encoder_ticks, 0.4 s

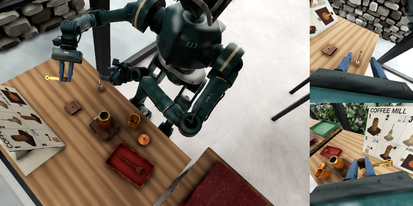R joints 18 56 -3 118 -106 64 -8, 506 -274 1002, 68 48 -56, 59 -81 1, 20. L joints 74 7 -93 110 -136 44 37, 328 -215 928, 15 -80 -59, -98 -19 1, 55. Torso joints 361. Base. Camera 769 242 1754, -49 -19 -85, -60 78 17
2258,2685,2013,3392,837,2772,1962,20,2889,2128,993,3305,503,2544,2474,55,361,0,0,2048

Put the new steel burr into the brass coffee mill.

2257,2685,2014,3392,837,2771,1962,0,2874,2122,984,3292,474,2524,2483,55,361,0,0,2048
